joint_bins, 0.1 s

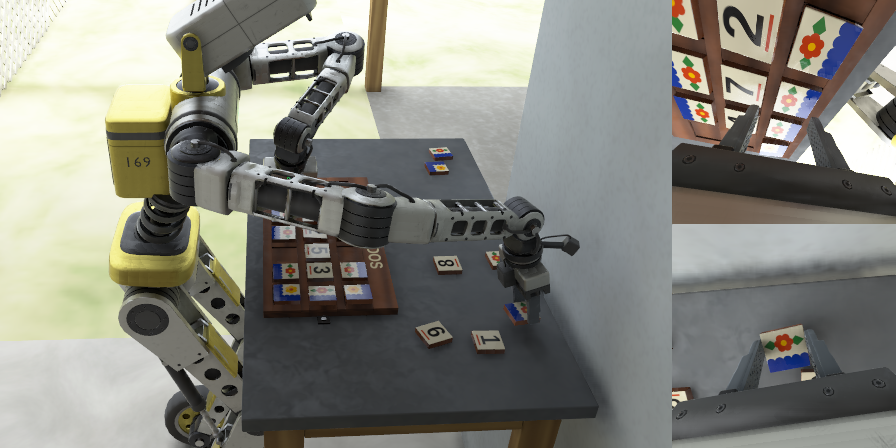R joints 89 29 -103 47 96 -66 10, 644 -278 869, 23 3 -97, 15 -99 0, 50. L joints 96 13 -107 134 94 -92 33, 213 92 882, -2 34 -94, -100 -5 0, 60. Torso joints 379. Base. Camera 165 -1304 1740, 9 83 -55, 100 -9 4

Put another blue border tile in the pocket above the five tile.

132 138 128 150 130 128 110 95 131 147 128 124 128 129 120 154 129 128 128 128
